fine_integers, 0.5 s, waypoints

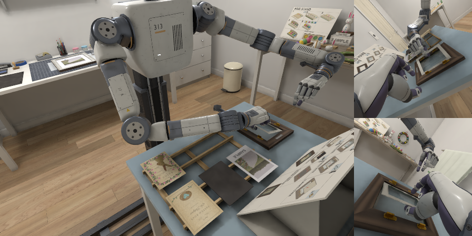R 445 210 45, 3 56 -83, 14 82 56, 19, tips 15 23 124, 15 70 125, 7 44 74, -10 40 65, -22 39 59. L 498 392 98, -1 -42 -91, 2 91 -42, 18, tips 15 -24 124, 15 -70 125, 7 -43 74, -10 -40 66, -22 -39 59. Base. Camera 813 -448 571, -69 45 -57, 59 80 -7
44495,20951,4523,-2272,-29797,-9129,1881,1494,2316,12427,1495,7042,12485,669,4353,7354,-971,3977,6479,-2157,3891,5864,49756,39151,9752,-380,-30590,6807,1806,1518,-2353,12413,1512,-6997,12525,665,-4320,7410,-973,-3984,6599,-2174,-3881,5906,0,0,0

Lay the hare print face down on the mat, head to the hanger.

42130,5480,11121,-1485,-31034,-3843,1861,1482,2279,12417,1529,7098,12474,664,4391,7413,-973,3992,6616,-2154,3892,5966,49726,39140,9768,-374,-30578,6801,1850,1508,-2353,12408,1482,-6937,12541,661,-4331,7432,-976,-3976,6539,-2122,-3890,5893,-1,6,0
